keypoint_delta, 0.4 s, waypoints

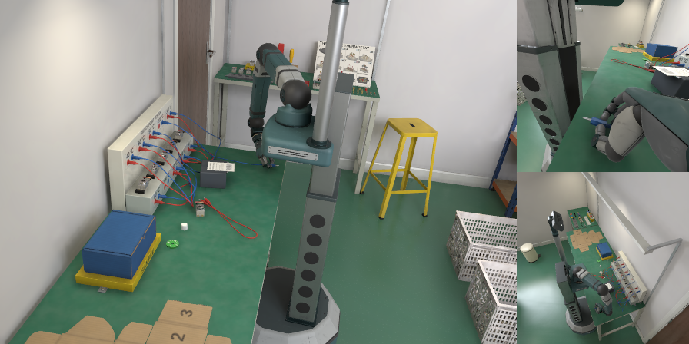R 145 1014 1962, 55 81 -20, -34 0 -94, 1, tips 18 34 106, 19 56 107, 7 44 67. Base. Camera 1824, 4 47 88, 100 -8 0

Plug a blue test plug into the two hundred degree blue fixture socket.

R500485500499500496502500504t501506497i501495497m500501497 B500500500
